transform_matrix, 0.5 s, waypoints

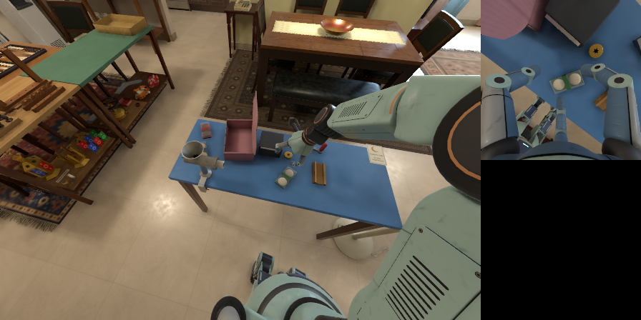R 458 213 947, 12 29 -95, 36 -91 -23, 69, tips 0 -42 146, 37 21 147, -36 21 147. Base. Camera 34 238 1509, 47 22 -85, 41 -91 0
matrix: 0.927 0.356 0.117 0.458 0.311 -0.905 0.289 0.213 0.209 -0.231 -0.950 0.947; gripper: 0.069; thumb: 0.000 -0.042 0.146; index: 0.037 0.021 0.147; middle: -0.036 0.021 0.147
base: 0.000 0.000 0.000

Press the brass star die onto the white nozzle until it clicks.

matrix: 0.480 0.873 0.082 0.554 0.870 -0.486 0.084 0.192 0.113 0.031 -0.993 0.887; thumb: 0.000 -0.042 0.147; middle: -0.037 0.021 0.146
